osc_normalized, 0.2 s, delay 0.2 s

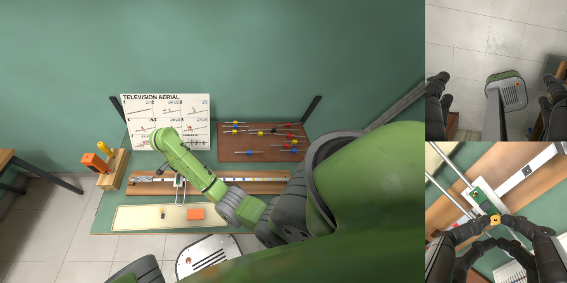R 457 -37 81, 3 -7 -100, 88 47 0, 12, tips 18 -15 147, 18 14 146, -18 7 143, -18 -7 144. L 20 541 134, 0 0 -100, 96 -28 0, 126, tips 18 74 147, 18 -74 147, -18 -74 147, -18 74 147. Base. Head -25 55. Camera 97 -29 774, 52 -24 -82, -42 -91 0

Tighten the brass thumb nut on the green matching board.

[0.020, 0.042, -0.003, -0.001, 0.003, 0.700, 0.70, 0.000, -0.010, 0.001, 0.000, 0.014, 0.001, 0.000, 0.009, 0.001, 0.000, -0.009, 0.001, 0.000, 0.000, 0.000, 0.000, 0.000, 0.000, -1.00, 0.000, 0.000, 0.000, 0.000, 0.000, 0.000, 0.000, 0.000, 0.000, 0.000, 0.000, 0.000, 0.000, 0.000, 0.000, 0.000, 0.000]
